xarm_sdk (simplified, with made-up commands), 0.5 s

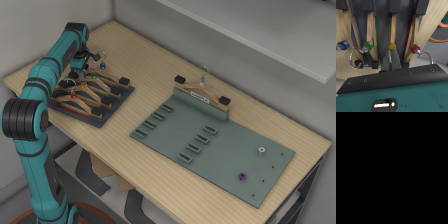R 541 182 148, 0 0 -100, -96 -29 0, 3. Camera -612 -798 1376, 65 32 -69, 46 -89 3
arm.set_servo_cartesian([540.9, 181.6, 147.7, -179.9, -0.2, -72.9])
arm.set_gripper_position(26)

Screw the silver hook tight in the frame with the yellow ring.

arm.set_servo_cartesian([540.7, 181.3, 146.6, -180.0, 0.2, -141.7])
arm.set_gripper_position(0)
